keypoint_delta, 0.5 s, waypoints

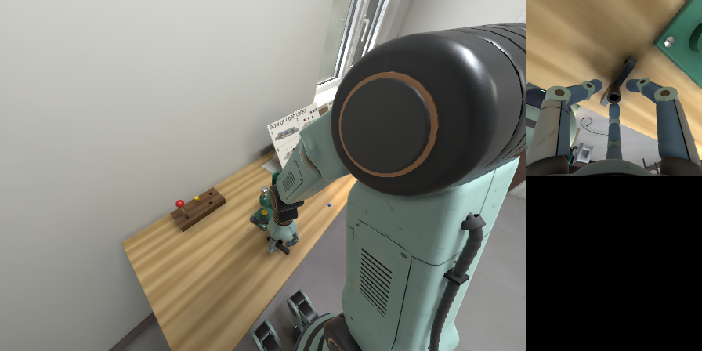R 60 601 304, 0 100 0, 63 0 78, 41, tips 0 -29 146, 25 14 147, -25 14 147. Base. Head -35 42. Camera 640, 0 67 74, 100 0 0

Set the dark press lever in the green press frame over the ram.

R500500500525500530475500469t500514500i487492499m513493499 B500500500 E500500
